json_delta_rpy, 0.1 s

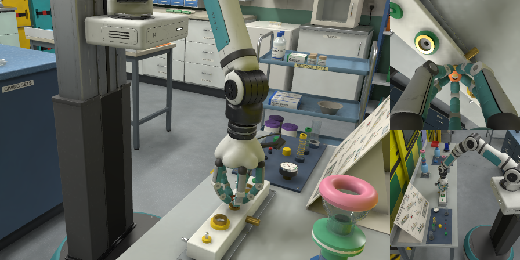R 537 -348 63, 0 1 -100, -19 -98 0, 21, tips 0 -18 146, 17 -6 146, 11 15 146, -11 15 146, -17 -6 146. Base. Camera 720 -1065 515, -35 86 -38, 92 39 4

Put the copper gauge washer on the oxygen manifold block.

{"arm": {"position": {"x": -0.7, "y": 0.7, "z": -3.0}, "grip": 0.04}}
